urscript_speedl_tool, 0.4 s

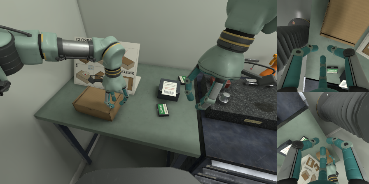R 168 270 246, -18 97 -13, -94 -21 -27, 24, tips 0 -20 146, 17 10 147, -17 10 147. L -102 437 389, -5 100 -7, -48 4 88, 30, tips 0 23 147, 20 -11 147, -20 -11 147. Base. Camera 571, 0 69 72, 100 0 0

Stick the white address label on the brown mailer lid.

speedl(in_tool([-0.003, 0.001, 0.001, 0.00, 0.00, 0.00]), a=5) # right
rq_move(213) # right
set_thumb([0.000, 0.000, 0.000]) # right
set_index([0.000, 0.000, 0.000]) # right
set_middle([0.000, 0.000, 0.000]) # right
speedl(in_tool([0.001, 0.002, 0.000, 0.00, 0.00, 0.00]), a=5) # left
rq_move(201) # left
set_thumb([0.000, 0.000, 0.000]) # left
set_index([0.000, 0.000, 0.000]) # left
set_middle([0.000, 0.000, 0.000]) # left
set_base([-0.192, 0.087, -0.498])
